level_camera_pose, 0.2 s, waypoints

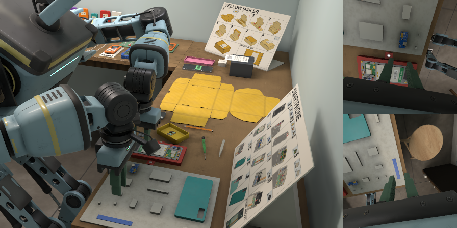R -95 536 640, 0 100 0, -24 0 -97, 22. L -69 605 918, -1 100 -1, -95 -1 31, 30. Base. Camera 676, 2 48 88, 100 -4 0
R476634410500600500476500403022 L483651479499600499405499531030 B500500500

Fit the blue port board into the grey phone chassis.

L479654472499600499403500524030
